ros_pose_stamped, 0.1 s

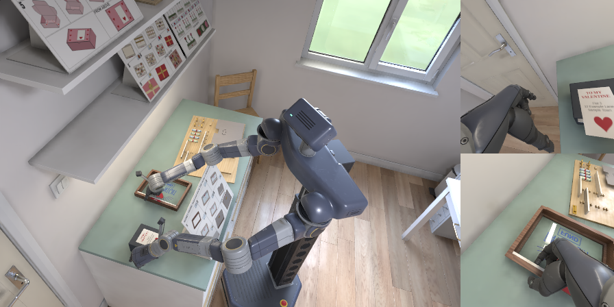R 651 -373 26, 47 9 -88, -45 -83 -33, 15, tips 15 25 124, 16 64 124, 7 45 63, -10 43 56, -22 42 51. L 692 44 143, 1 -14 -99, -100 8 -2, 64, tips 15 7 125, 15 -101 125, 6 -44 74, -9 -40 66, -21 -40 60. Base. Camera 611 697 1422, -25 -66 -70, -96 27 9
right_pose: {position: {x: 0.6506, y: -0.3731, z: 0.0258}, orientation: {x: -0.930, y: 0.271, z: -0.220, w: 0.115}}
right_gripper: {position: 0.0149}
right_thumb: {thumb_x: 0.0146, thumb_y: 0.0249, thumb_z: 0.1242}
right_index: {index_x: 0.0156, index_y: 0.0645, index_z: 0.1236}
right_middle: {middle_x: 0.0069, middle_y: 0.0452, middle_z: 0.0626}
right_ring: {ring_x: -0.0102, ring_y: 0.0429, ring_z: 0.0561}
right_little: {little_x: -0.0217, little_y: 0.0417, little_z: 0.0510}
left_pose: {position: {x: 0.6919, y: 0.0438, z: 0.1434}, orientation: {x: 0.677, y: -0.732, z: 0.053, w: 0.045}}
left_gripper: {position: 0.0641}
left_thumb: {thumb_x: 0.0150, thumb_y: 0.0069, thumb_z: 0.1246}
left_index: {index_x: 0.0152, index_y: -0.1007, index_z: 0.1253}
left_middle: {middle_x: 0.0063, middle_y: -0.0436, middle_z: 0.0743}
left_ring: {ring_x: -0.0095, ring_y: -0.0403, ring_z: 0.0665}
left_little: {little_x: -0.0212, little_y: -0.0395, little_z: 0.0596}
base: {forward: 0.0000, left: 0.0000, turn_left: 0.000}

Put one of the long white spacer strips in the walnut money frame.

right_pose: {position: {x: 0.6503, y: -0.3739, z: 0.0315}, orientation: {x: -0.930, y: 0.272, z: -0.219, w: 0.115}}
right_gripper: {position: 0.0186}
right_thumb: {thumb_x: 0.0148, thumb_y: 0.0247, thumb_z: 0.1243}
right_index: {index_x: 0.0156, index_y: 0.0715, index_z: 0.1256}
right_ring: {ring_x: -0.0103, ring_y: 0.0432, ring_z: 0.0560}
right_little: {little_x: -0.0213, little_y: 0.0417, little_z: 0.0510}
left_pose: {position: {x: 0.6923, y: 0.0434, z: 0.1430}, orientation: {x: 0.677, y: -0.732, z: 0.053, w: 0.045}}
left_gripper: {position: 0.0635}
left_thumb: {thumb_x: 0.0157, thumb_y: 0.0069, thumb_z: 0.1243}
left_index: {index_x: 0.0152, index_y: -0.1007, index_z: 0.1255}
left_middle: {middle_x: 0.0063, middle_y: -0.0437, middle_z: 0.0746}
left_little: {little_x: -0.0211, little_y: -0.0396, little_z: 0.0597}
